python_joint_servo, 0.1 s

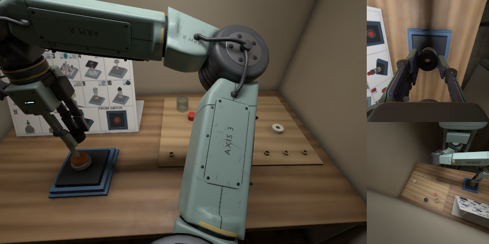R joints 24 117 -67 109 -56 103 1, 531 238 163, 0 -6 -100, -100 -4 1, 36. Torso joints 590. Base. Head -3 43. Camera 239 -4 464, 72 -4 -69, -5 -100 0
arm.servo_j([0.427, 2.050, -1.171, 1.907, -0.972, 1.804, 0.024])
arm.gripper.move(0.036)
torso.move(0.590)
base.move(0.000, 0.000, 0.000)
head.move(-0.050, 0.759)

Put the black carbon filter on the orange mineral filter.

arm.servo_j([0.350, 2.007, -1.179, 1.896, -1.016, 1.813, 0.081])
arm.gripper.move(0.033)
